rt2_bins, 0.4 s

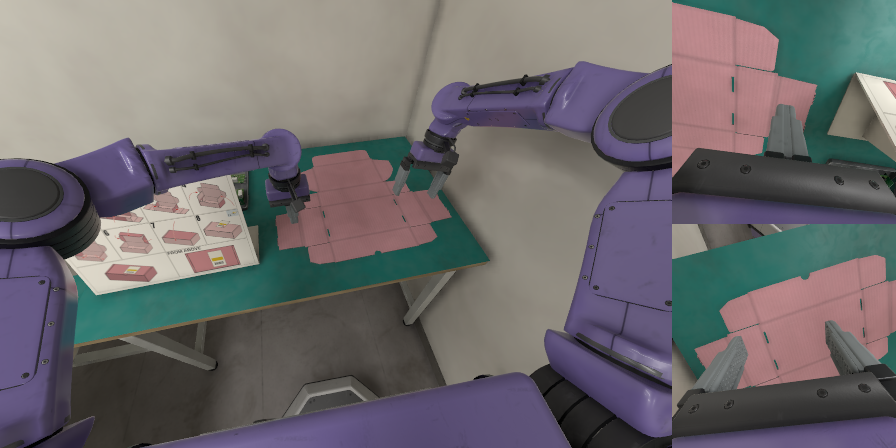R 553 -293 972, -16 22 -96, 4 98 21, 94. L 554 32 925, 0 0 -100, -7 100 0, 0. Base. Head -9 52. Camera 125 -12 1422, 61 -10 -79, -16 -99 0

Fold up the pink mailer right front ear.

0 143 64 104 97 108 144 0 128 128 128 128 128 128 254 128 128 128 128 128
